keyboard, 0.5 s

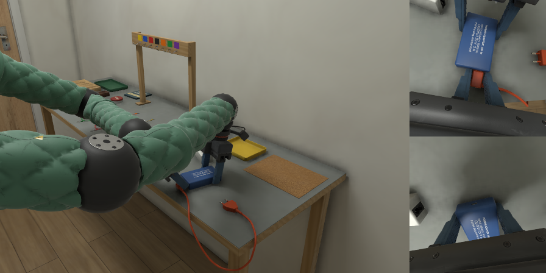R 20 519 860, -15 98 -8, 47 0 -88, 64. L -64 510 801, 50 82 27, 47 0 -88, 24. Camera 534, 0 42 91, 100 -1 0

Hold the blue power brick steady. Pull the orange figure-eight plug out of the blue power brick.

R> x10 L> a9 s5 x24
